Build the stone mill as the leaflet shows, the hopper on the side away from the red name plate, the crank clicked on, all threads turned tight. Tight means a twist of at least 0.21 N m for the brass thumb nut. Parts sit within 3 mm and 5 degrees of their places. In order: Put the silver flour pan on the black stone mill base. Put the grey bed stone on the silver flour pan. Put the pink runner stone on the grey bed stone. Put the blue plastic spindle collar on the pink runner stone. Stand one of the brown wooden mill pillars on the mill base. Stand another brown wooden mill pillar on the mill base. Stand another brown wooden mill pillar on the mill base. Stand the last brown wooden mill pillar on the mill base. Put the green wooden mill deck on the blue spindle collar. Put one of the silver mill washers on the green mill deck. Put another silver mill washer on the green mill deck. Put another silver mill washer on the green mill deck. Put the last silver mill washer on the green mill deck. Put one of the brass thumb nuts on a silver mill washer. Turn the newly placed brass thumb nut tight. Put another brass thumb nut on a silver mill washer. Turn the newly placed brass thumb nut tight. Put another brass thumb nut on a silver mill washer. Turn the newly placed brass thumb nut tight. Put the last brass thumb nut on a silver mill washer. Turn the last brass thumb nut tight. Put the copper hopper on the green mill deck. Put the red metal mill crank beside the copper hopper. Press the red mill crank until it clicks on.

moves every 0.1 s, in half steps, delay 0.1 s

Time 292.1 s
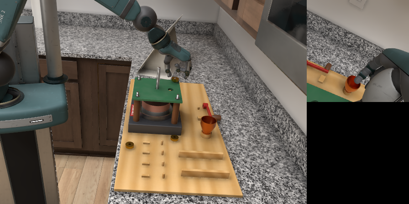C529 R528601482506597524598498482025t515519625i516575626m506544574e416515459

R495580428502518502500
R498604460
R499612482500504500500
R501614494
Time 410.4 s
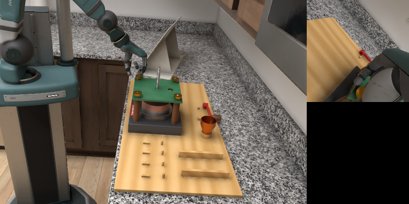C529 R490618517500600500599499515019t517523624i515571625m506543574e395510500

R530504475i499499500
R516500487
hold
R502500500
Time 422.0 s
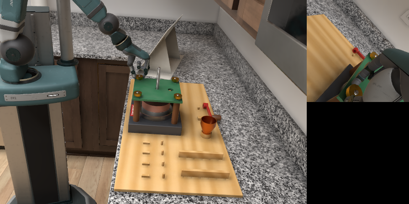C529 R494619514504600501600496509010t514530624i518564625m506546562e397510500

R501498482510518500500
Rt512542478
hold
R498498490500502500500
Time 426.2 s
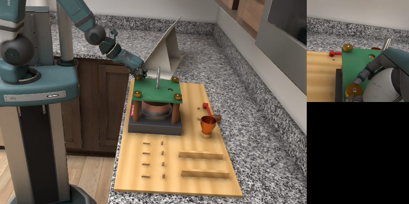C529 R494619513527587542588496452010t513531623i516567625m506546562e395510499

Rt500498500i500502500
R499500494t501496500i500503500
Rt502491500i500505500m500499503
Rt502491501i499506500m500499506
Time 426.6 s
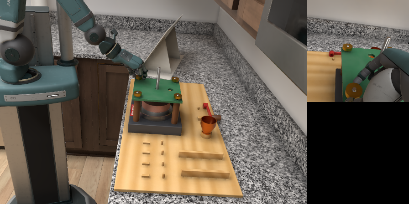C529 R494619513527587542587496451015t513528623i516571626m506545562e395510499

Rt501494501i499503500
Rt501499501i499498500m500500506
Rm500500506
Rm500499505
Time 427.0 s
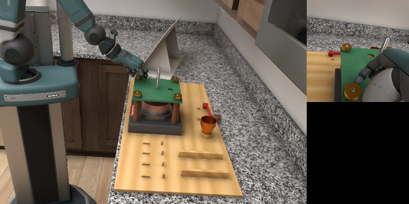C529 R494619513527587542587496451023t515521624i515574626m506544570e395510499

hold
hold
R500494498m500500501
R497484492500502500500
R497480492
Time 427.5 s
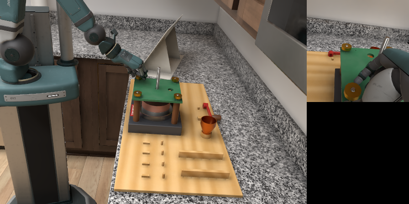C529 R494619512527587542587497451021t515522625i515572626m506543574e394510499

R497480496
R500486500
R502494500
hold
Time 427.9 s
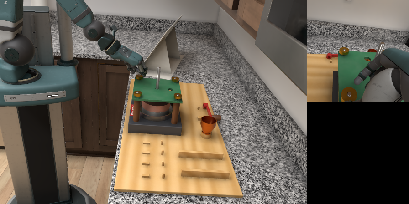C529 R493615511528587542587496450021t515522625i515572626m506543574e390510498

hold
hold
Rt500499500i500502500m500500501
Rt500491501i501511501m499501513
Rt500479501i503522501m498517537
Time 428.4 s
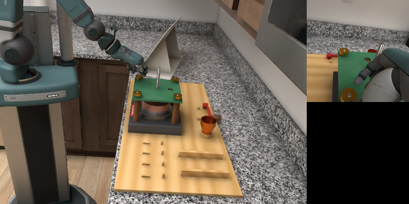C529 R494615511528587542587496450021t515522625i515572626m506543574e390510498

Rt500471499i506527499m498545547
Rt500474497i504519498m500554536
Ri506513497m502547515
Rm502526502
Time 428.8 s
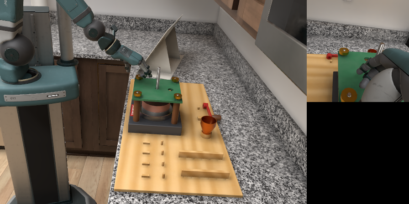C529 R494615511528587542587496450080t515495625i520600626m504580623e390510498

hold
Ri501501500
hold
hold
hold
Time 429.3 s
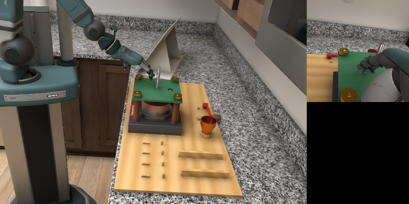C529 R494615511528587542587496450096t515487623i524606624m506606625e390510498

R500496500t501502501i500498501m500499500
R500484500t500518502i500484501m500488500
R500466500t500517502i500485501
R500434500i500489500m500488500
R504410497t500501500i500501500m500497500
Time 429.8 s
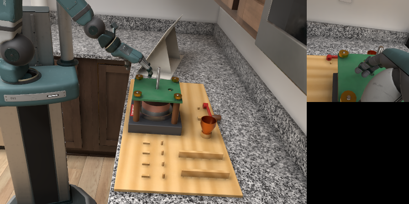C529 R494611511528587542587496450079t515501625i524592626m506597625e387510498

R522404486498502502500t501517499i500492500m500489499
R547416474497504507500t500504500i500498500m500498500
R573450460496506511500t501520498i499490500m500490499
R591484449494506511500t500493500i500502500m500501501
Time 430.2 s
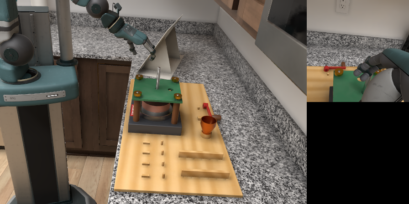C529 R497595510527587541586497449063t515510625i524588626m506588625e379510498

R598510444494506511500
R598520444494504511500
R598524442494502511500
R598526440493500509500
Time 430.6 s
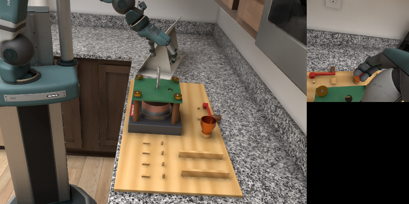C529 R518593498519591536584503446066t515507625i524588626m506588626e400511497

R598526440493500509500
R596526442494498511500
R596528442494498511500
R594536444493496509500
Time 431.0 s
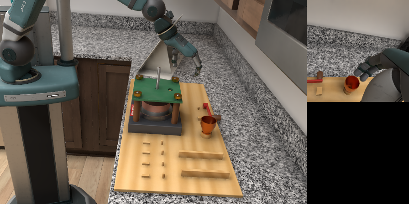C529 R538598487511594531584508446067t515506625i524588626m506588626e423519493

R583554450493496507500
R570574458495496507500
R546590470
R526598484498498500500
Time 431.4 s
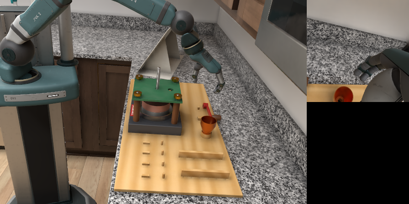C529 R555609476503596528584513448067t515506625i524588626m506588626e443533488

R509590494
R502574498
R498550498
R498530498
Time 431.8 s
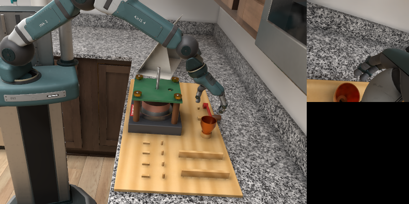C529 R559627474502596527585513449067t515506625i524588626m506588626e450541486

R498514500
hold
R500500500
hold
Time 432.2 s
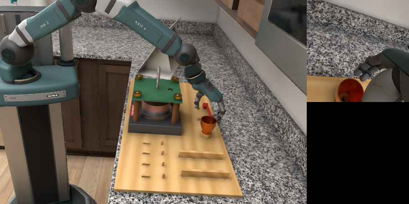C529 R559631474503596527585512448067t515506625i524588626m506588626e451543486

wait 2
R505512495
R511524490500502500500
R515536490
R513538490
R507534493
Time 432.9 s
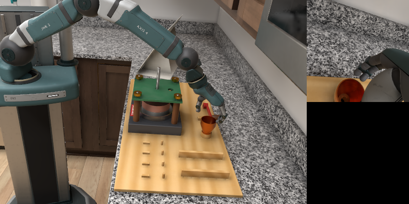C529 R561636473503596527584512448067t515506625i524588626m506588626e454546485

R502524498
R500512500
hold
hold
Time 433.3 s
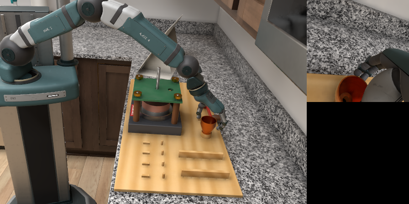C529 R562641472503596527584512448067t515506625i524588626m506588626e456549485

Rt500503500i500497500m500495500
hold
Ri500497500m500495500
Rt500502500i500496500m500495500
Rt500503500m500495500
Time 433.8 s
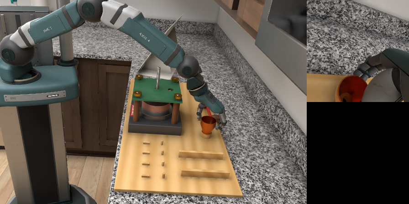C529 R562641472503596527584512448061t515508625i524586626m506584626e456549485

Ri500496500m500494500
Ri500496500m500494500
Rt500498500i500496500m500500499
Ri500495499
Ri500495499
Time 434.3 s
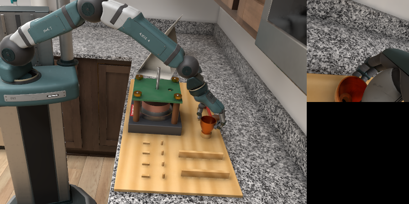C529 R562641472503596527584512448055t515509625i524580626m506579626e456549485

Rt500499500i500495500
Rt500502499i500499500m500499500
Rt500508500i500498500m500496500
Rt500513499i500496499m500494499
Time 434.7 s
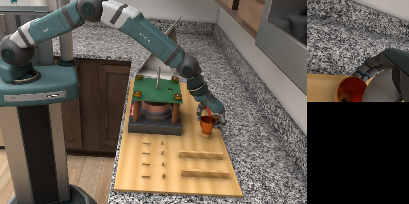C529 R562641472503596527584512448055t515507625i524576625m506580625e456549485

Rt501512499i499494499
Rt501513499i499491499m500492499
Rt501513499
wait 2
R498488500
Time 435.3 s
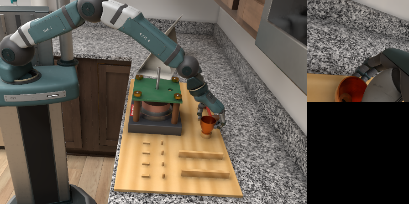C529 R562641472503596527584512448051t515511624i524576625m506577625e456549485

R498476500
R498466500
R500458500
R500434500
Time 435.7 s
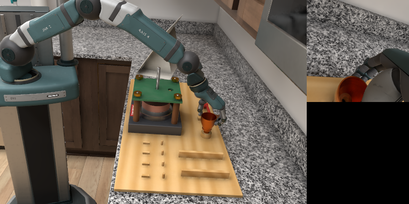C529 R562638472503596527584512448051t515511624i524576625m506577625e455548485

R498412502
R494392503
R489388508
R469396521500498500500
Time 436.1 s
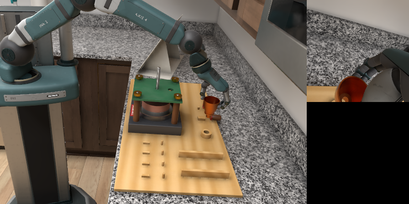C529 R561617472503596527584512448051t515510624i524576625m506577626e450541486

R447412535500496500500
R423438549500494502500
R410464559500492502500
R407482563500490502500
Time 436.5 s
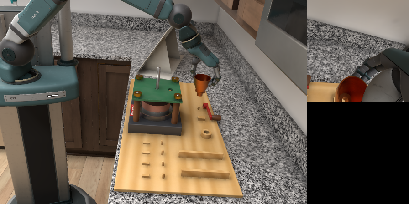C529 R549601480502596527586512450051t515510624i524575625m506577626e438529490

R409492561500490500500
R419500553500492500500
R436508545500494502500
R460514531500496502500
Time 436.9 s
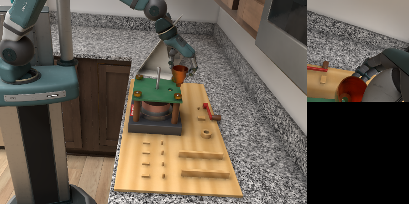C529 R531600491501596527589511456051t515510624i524575625m506577626e421518494

R478516516500498502500
R491510508
hold
hold
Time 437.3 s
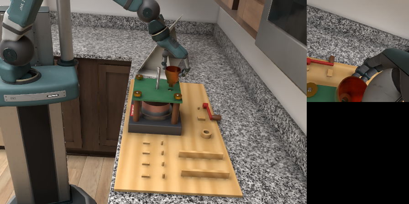C529 R526603494500596527589512457051t515510624i524575625m506577626e417516496

hold
R502506500498496500500
R502512500496494501500
R502514502496494501500
R500512502496494501500
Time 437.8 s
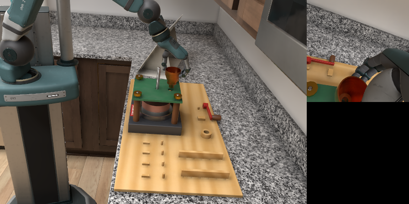C529 R527603495499596526590512458051t515510624i524575625m506577626e418516496

R498510500
R500508500
R502506498
hold
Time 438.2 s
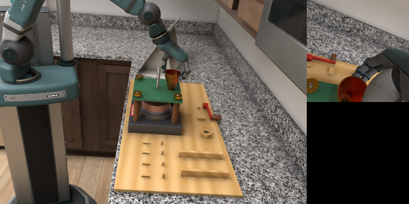C529 R527606495498597524591512461051t515510624i524575625m506577626e419517496

R500502500
R498504502
hold
R496504501
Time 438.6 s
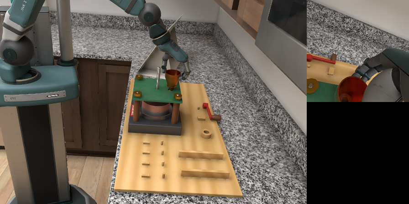C529 R527606495498597524591511461051t515510624i524575625m506577625e419517496

R496504499
R497504496
R500506498
R502506500
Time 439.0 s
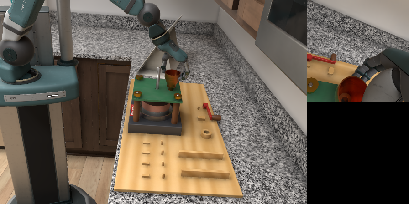C529 R527606494498597524591511461051t515510624i524575625m506577625e419517496

R502508502
R500512502
hold
hold
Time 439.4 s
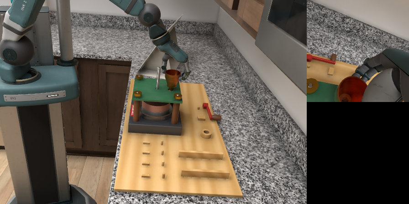C529 R527607495499597524591511461051t516510624i524574625m506576625e420517496

hold
R498502500
R498496500
R498492500
R498488500
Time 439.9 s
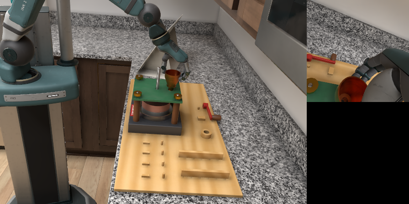C529 R527607494498597524591511461051t516510624i524575625m506576625e419517496

R500490500
hold
hold
hold
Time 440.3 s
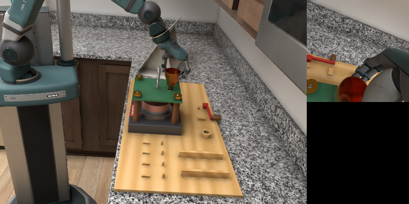C529 R527605495498597524591512461051t516510624i524575625m506576625e419517496

R498500502498498498500
R498502502496494499500
R498502502496494499500
R498502502498496498500
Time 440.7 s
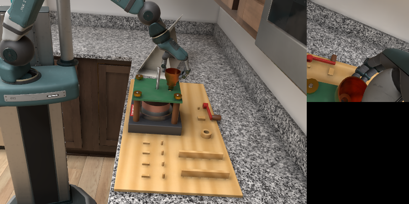C529 R527605495498597523592510463051t516510624i524575625m506576625e419517496

R500504500
R500506500
R502506500
hold
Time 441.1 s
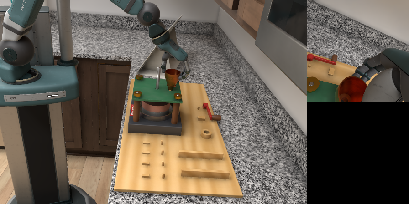C529 R527606495499598522593509465051t516510624i524575625m506576625e419517496

R500500500500498500500
R498502502
R498502500
R496502499500500500500
